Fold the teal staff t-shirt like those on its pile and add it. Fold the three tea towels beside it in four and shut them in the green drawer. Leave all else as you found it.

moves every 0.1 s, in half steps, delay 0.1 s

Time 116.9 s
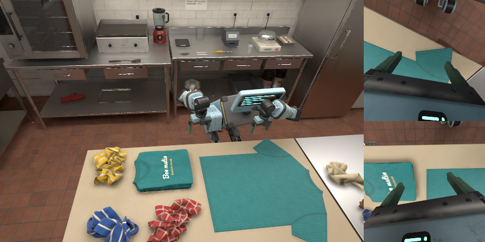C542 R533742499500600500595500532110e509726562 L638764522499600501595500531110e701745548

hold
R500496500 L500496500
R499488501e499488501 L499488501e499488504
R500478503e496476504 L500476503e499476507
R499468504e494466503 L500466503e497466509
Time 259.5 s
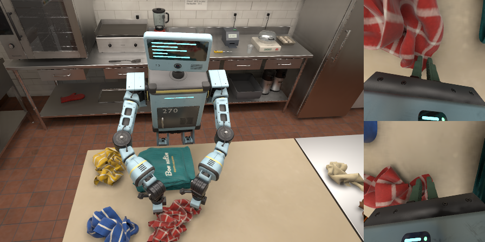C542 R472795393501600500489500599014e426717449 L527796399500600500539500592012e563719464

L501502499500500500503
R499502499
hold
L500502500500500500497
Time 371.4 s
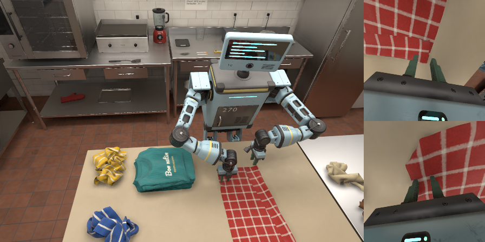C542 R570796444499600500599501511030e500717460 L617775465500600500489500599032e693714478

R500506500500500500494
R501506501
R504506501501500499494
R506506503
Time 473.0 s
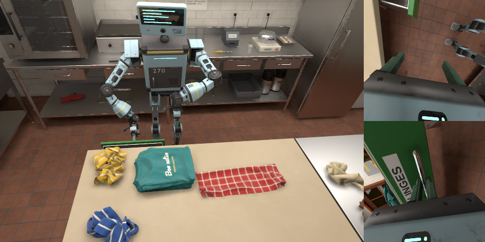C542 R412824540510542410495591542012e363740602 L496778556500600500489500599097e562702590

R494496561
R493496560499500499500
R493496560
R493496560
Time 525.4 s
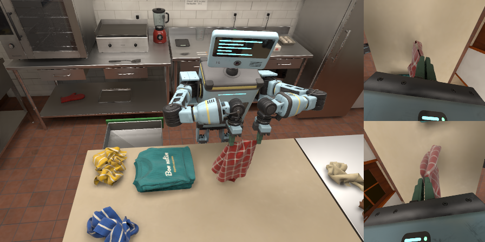C542 R567715446502598483489518598005e492679461 L606716450502599483502483401002e677668485

hold
hold
hold
hold
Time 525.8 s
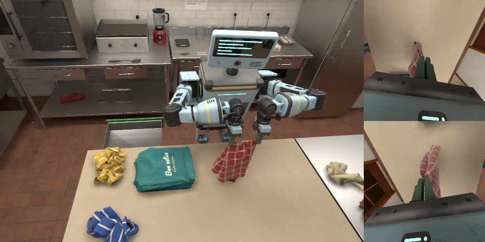C542 R567715446502598482489518598005e492679461 L606716450502599483502483401002e677668485

hold
hold
hold
R500492500499502507500e513478501 L493504499499500507500
R500480500499502516500e524456504 L487508499498502514500
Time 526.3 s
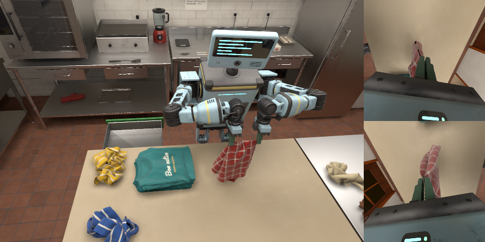C542 R567715446501598483489518598005e492679461 L606716450501599483502483401002e677668485

R501468501498504523500e541440506 L483512498496506524500
R501460501497506530500e553428511 L477514498495508531500
R501456501495506534500e560428515 L474516498495508534500
R499452501495506534500e561426522 L474514498495508534500
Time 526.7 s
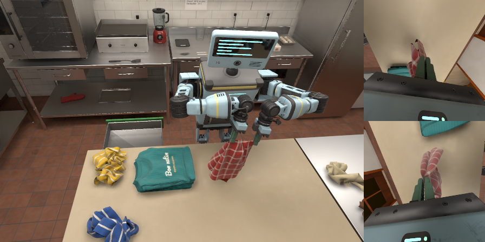C542 R567708446482596481489517598005e501667463 L601719450482596481501481402002e682674486

R499454501498506534500e561434525 L474516498495508534500
R499456501497506533500e559442528 L474512498495508531500
R501464501496504527500e549452527 L480510498495506526500
R501474501496504518500e536466520 L487508499496504518500
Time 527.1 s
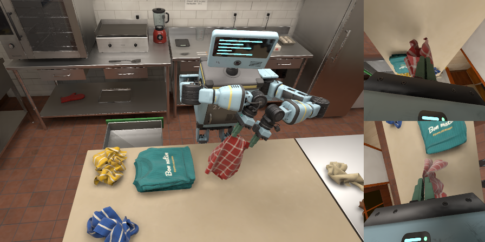C542 R567698446458588480489517598005e514652468 L596722449458588479500477403002e689683489

R499488501499502510500 L492506500499502510500
L496494499
R499502499
hold
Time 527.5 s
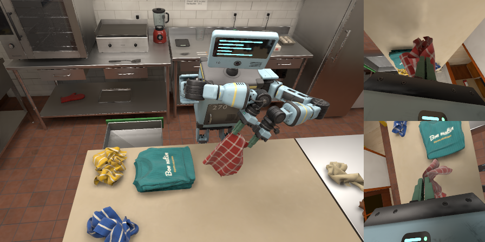C542 R567695447452585480489517598005e519648471 L595723449452585479500476403002e691687490

hold
hold
hold
hold
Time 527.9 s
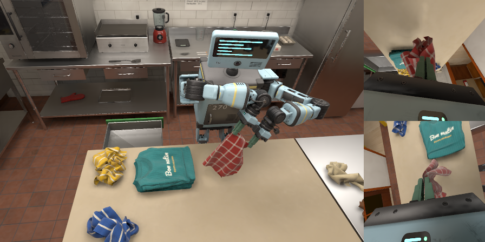C542 R567695446452585480489517598005e519648471 L595723449452585479500476403002e691687490

hold
hold
hold
hold
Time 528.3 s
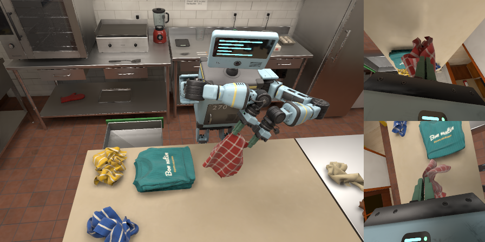C542 R567695446452585480489517598005e519648471 L595723449452585479500476403002e691687490

hold
hold
hold
hold
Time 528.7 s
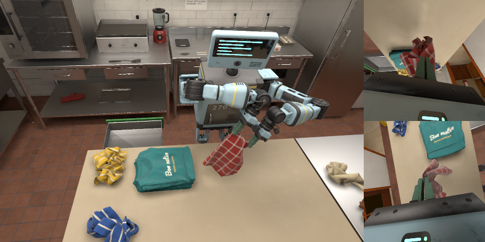C542 R567695446452585480489517598005e519648471 L595723449452585479500476403002e691687490

hold
hold
hold
hold
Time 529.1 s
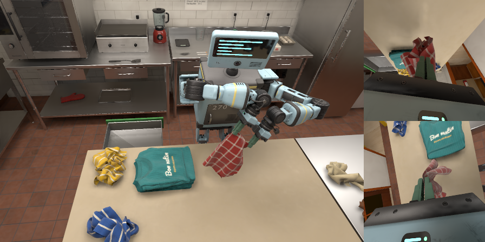C542 R567695446452585480489517598005e519648471 L595723449452585479500476403002e691687490

hold
hold
hold
hold
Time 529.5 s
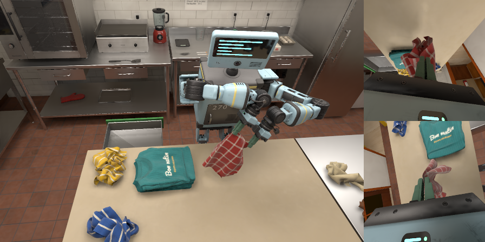C542 R567695446452585480489517598005e519648471 L595723449452585479500476403002e691687490

hold
hold
hold
hold
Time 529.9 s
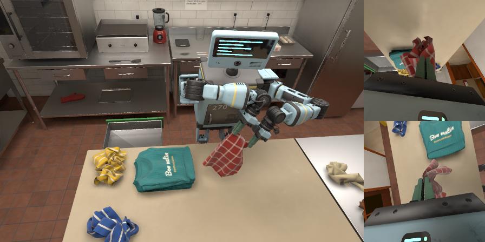C542 R567695446452585480489517598005e519648471 L595723449452585479500476403002e691687490

hold
hold
hold
hold
hold
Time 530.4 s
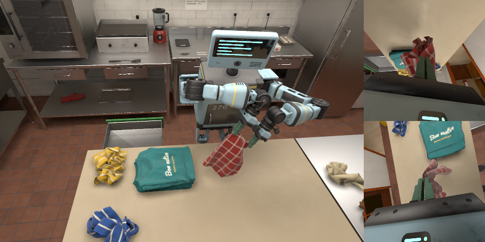C542 R567695446452585480489517598005e519648471 L595723449452585479500476403002e691687490

hold
hold
hold
hold
hold
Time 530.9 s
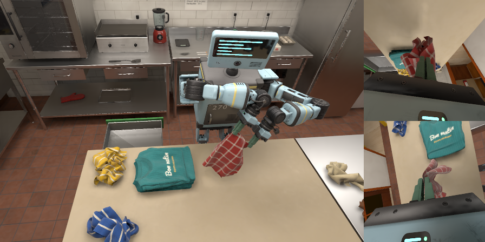C542 R567695446452585480489517598005e519648471 L595723449452585479500476403002e691687490

hold
hold
hold
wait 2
R500506500500500494500 L506498500501500496500
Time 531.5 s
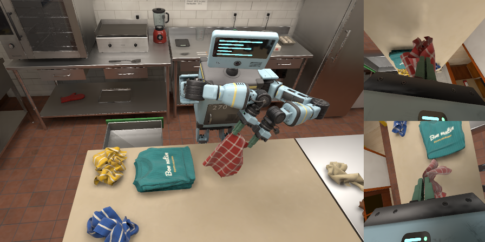C542 R567695446452585480489517598005e519648471 L595723449452585479500476403002e691687490

R500512500501498490500e482494502 L511496500503498489500
R499520501502496483500e475486506 L517494502502496483500
R499526501502496477500e463486507 L521492504502496477500
R499532501502496477500e459490505 L524494504504496476500
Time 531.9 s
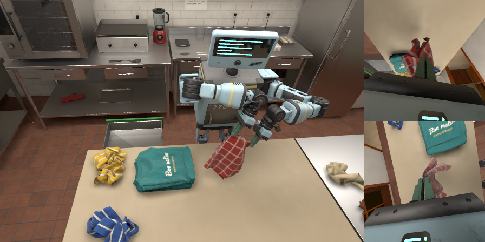C542 R567698447461590480489517598005e515647471 L598721450461590479500478403002e690683490

R499530499502496477500e458502498 L524492504504496476500
R501522499502496480500e462510494 L521492501504496482500
R500516500502496486500e473512494 L514494502501498487500
R500506500 L507494501
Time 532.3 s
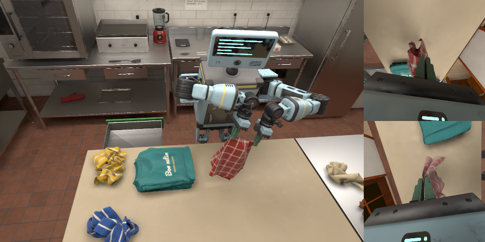C542 R567705446476595480490517598005e507647472 L602720450476595481499480402002e687678489

L503498500500500497500
hold
L500500500
hold
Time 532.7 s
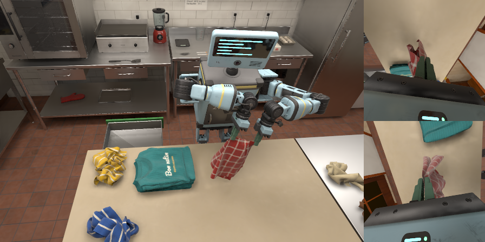C542 R567705447478595480489518598005e505648471 L603720450478596481498480402002e686676488

hold
hold
hold
hold
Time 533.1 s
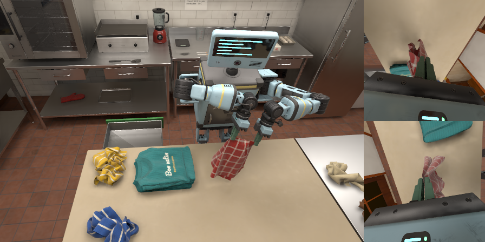C542 R567705447478595480489517598005e505648471 L603720450478596481498480402002e686676488

hold
hold
hold
hold
